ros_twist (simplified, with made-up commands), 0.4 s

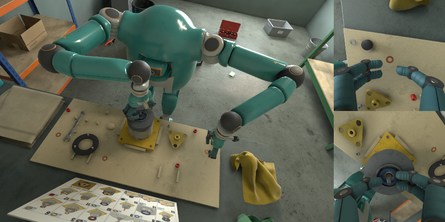R 390 7 164, 0 0 -100, 71 -70 0, 26, tips 0 -23 128, 12 20 130, -12 21 130. L 401 343 53, -1 0 -100, 99 11 -1, 26, tips 0 22 129, 12 -21 131, -12 -21 130. Base. Camera 774 139 766, -59 -4 -81, -23 97 12

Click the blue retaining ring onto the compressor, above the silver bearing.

right_twist: {linear: {x: 0.000, y: 0.000, z: -0.005}, angular: {x: 0.00, y: 0.00, z: 0.00}}
right_gripper: {position: 0.019}
right_thumb: {thumb_x: 0.000, thumb_y: 0.001, thumb_z: 0.005}
right_index: {index_x: 0.000, index_y: -0.001, index_z: 0.005}
right_middle: {middle_x: 0.000, middle_y: -0.003, middle_z: 0.005}
left_twist: {linear: {x: 0.000, y: 0.000, z: 0.000}, angular: {x: 0.00, y: 0.00, z: 0.00}}
left_gripper: {position: 0.026}
left_thumb: {thumb_x: 0.000, thumb_y: 0.000, thumb_z: 0.000}
left_index: {index_x: 0.000, index_y: 0.000, index_z: 0.000}
left_middle: {middle_x: 0.000, middle_y: 0.000, middle_z: 0.000}
cmd_vel: {linear: {x: 0.000, y: 0.000}, angular: {z: 0.000}}
